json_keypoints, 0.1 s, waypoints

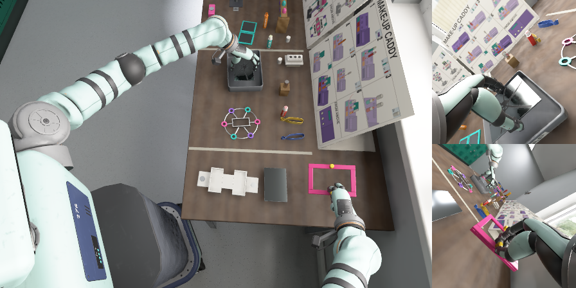R 699 -126 101, 32 25 -91, 38 85 36, 1, tips 13 33 103, 22 49 107, 5 43 104. L 671 402 60, 2 1 -100, -93 38 -2, 69, tips 13 2 105, 18 -79 105, 4 -80 105. Base. Camera 362 -134 850, 11 35 -93, 92 -39 -4
{"right": {"points": [659.8, -155.1, 210.6, 694.7, -134.4, 97.2, 702.5, -116.8, 104.7], "thumb": [12.9, 32.6, 103.4], "index": [21.8, 48.9, 106.8], "middle": [4.9, 42.9, 103.6]}, "left": {"points": [668.0, 401.1, 179.7, 629.7, 418.5, 59.0, 711.8, 385.2, 60.6], "thumb": [12.6, 1.5, 104.6], "index": [18.0, -79.2, 105.4], "middle": [3.6, -80.0, 105.2]}, "base": [0.0, 0.0, 0.000]}

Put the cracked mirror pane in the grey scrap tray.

{"right": {"points": [661.0, -154.3, 211.2, 694.7, -134.2, 97.3, 702.4, -117.1, 104.4], "thumb": [12.6, 35.8, 102.4], "index": [19.2, 40.1, 103.7], "middle": [5.3, 44.4, 104.3]}, "left": {"points": [667.8, 388.6, 170.0, 640.8, 413.6, 50.0, 708.9, 385.9, 51.4], "thumb": [12.8, -5.2, 105.4], "index": [17.9, -74.7, 105.9], "middle": [3.6, -78.4, 105.2]}, "base": [0.0, 0.4, 0.000]}
